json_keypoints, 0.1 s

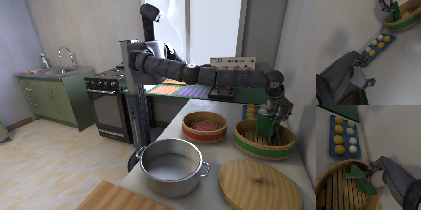R 741 -224 125, -6 -8 -100, 68 73 -10, 0, tips 15 44 122, 21 57 125, 4 56 124, -13 52 121, -27 54 109. L 524 138 105, 19 -6 -98, -93 30 -20, 50, tips 15 -14 124, 21 -79 125, 4 -80 125, -13 -80 122, -28 -82 110. Base. Camera 528 -1026 521, -38 84 -39, 92 38 -8
{"right": {"points": [748.6, -215.1, 244.8, 734.1, -231.4, 126.4, 747.6, -216.9, 124.4], "thumb": [14.7, 44.2, 122.0], "index": [21.1, 56.8, 125.1], "middle": [3.7, 55.8, 124.4], "ring": [-12.6, 52.3, 121.2], "little": [-27.2, 53.9, 109.2]}, "left": {"points": [500.7, 145.1, 222.1, 491.2, 148.2, 97.4, 556.6, 127.2, 111.7], "thumb": [14.6, -14.1, 124.3], "index": [21.1, -79.0, 125.2], "middle": [3.7, -79.5, 125.2], "ring": [-12.6, -79.8, 121.5], "little": [-27.9, -81.7, 109.7]}, "base": [0.0, 0.0, 0.000]}

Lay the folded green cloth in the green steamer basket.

{"right": {"points": [737.7, -225.7, 240.3, 720.7, -244.8, 122.6, 734.2, -230.3, 120.0], "thumb": [16.5, 52.8, 118.5], "index": [20.4, 48.9, 122.1], "middle": [4.0, 55.1, 123.3], "little": [-27.1, 53.9, 109.2]}, "left": {"points": [500.6, 145.9, 221.9, 491.0, 148.9, 97.3, 556.6, 127.8, 111.5], "thumb": [14.8, -13.9, 124.3], "index": [21.1, -79.2, 125.2], "middle": [3.7, -79.6, 125.1], "ring": [-12.6, -80.0, 121.6], "little": [-27.8, -81.9, 109.6]}}
